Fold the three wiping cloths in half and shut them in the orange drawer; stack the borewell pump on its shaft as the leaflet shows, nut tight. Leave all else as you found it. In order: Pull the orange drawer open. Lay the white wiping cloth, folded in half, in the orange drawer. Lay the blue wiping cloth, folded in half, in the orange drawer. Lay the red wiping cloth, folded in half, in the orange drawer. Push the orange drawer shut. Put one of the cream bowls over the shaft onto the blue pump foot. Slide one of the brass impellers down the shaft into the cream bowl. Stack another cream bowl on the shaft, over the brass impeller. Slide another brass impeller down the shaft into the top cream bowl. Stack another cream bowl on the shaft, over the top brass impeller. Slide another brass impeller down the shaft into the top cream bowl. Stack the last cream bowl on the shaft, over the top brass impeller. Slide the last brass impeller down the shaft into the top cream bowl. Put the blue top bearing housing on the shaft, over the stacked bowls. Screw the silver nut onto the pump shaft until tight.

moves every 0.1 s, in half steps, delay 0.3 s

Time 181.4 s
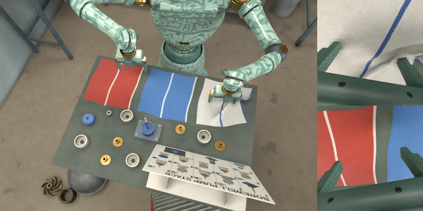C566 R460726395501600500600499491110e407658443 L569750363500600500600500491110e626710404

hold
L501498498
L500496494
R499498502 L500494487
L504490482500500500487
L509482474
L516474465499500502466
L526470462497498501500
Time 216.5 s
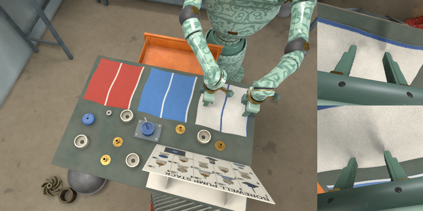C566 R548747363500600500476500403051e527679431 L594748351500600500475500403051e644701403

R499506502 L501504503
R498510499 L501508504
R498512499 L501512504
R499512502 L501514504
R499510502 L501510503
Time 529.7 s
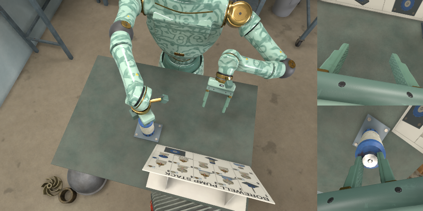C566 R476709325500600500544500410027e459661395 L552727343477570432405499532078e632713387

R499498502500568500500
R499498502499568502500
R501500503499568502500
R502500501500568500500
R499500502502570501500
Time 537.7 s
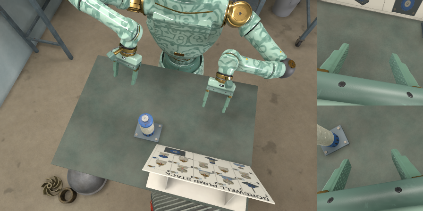C566 R455703368478588459412500547078e411641434 L552727343477570432405499532078e632713387

hold
hold
hold
hold
hold
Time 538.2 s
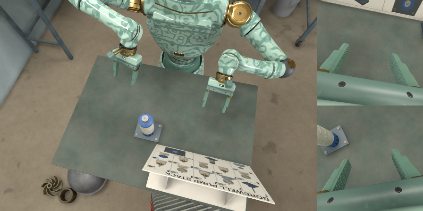C566 R455703368478588459412500547078e411641434 L552727343477570432405500532078e632713387

hold
hold
hold
hold
hold
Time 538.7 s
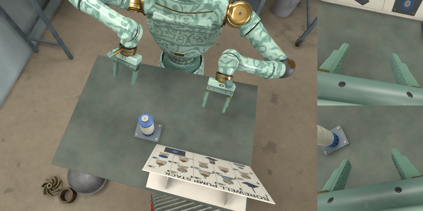C566 R455703368478588459412500547078e411641434 L552727343477570432405500532078e632713387

done
